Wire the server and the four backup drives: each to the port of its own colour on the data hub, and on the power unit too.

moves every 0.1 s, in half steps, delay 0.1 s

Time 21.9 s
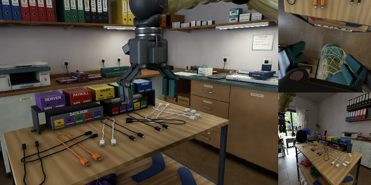C514 R504536379500600500589500546112e594454454

hold
B502500504
B506500515
B511500530
R496502500 B516501543
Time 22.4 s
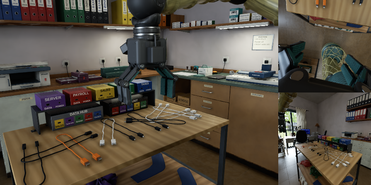C514 R502535377499600500588501548112e591454455

R497502498 B520501555
B523501562
B525502568
B527502571
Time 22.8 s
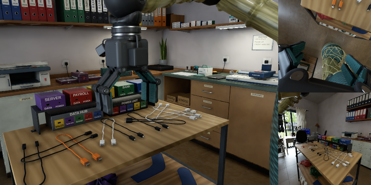C514 R490536363499600500578500563112e567454456

R499500497 B526502568
B524502564
B522501556
B518501546
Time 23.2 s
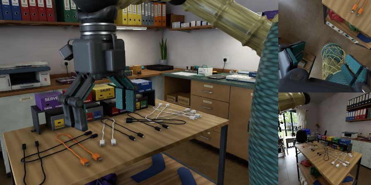C514 R479536344500600500563500578112e535454450

B513501535
B508500520
R502498501
hold
